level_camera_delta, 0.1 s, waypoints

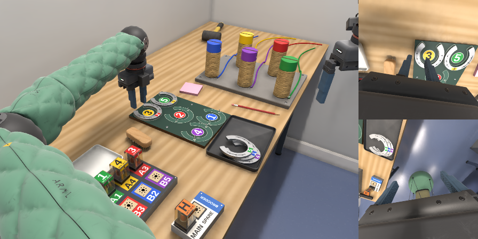R 378 328 551, 0 100 0, 99 0 14, 110. L -130 516 810, 0 100 0, 65 0 76, 33. Camera 592, 1 59 81, 100 -1 0

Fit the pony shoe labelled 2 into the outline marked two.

R500500500500500500500 L500520500
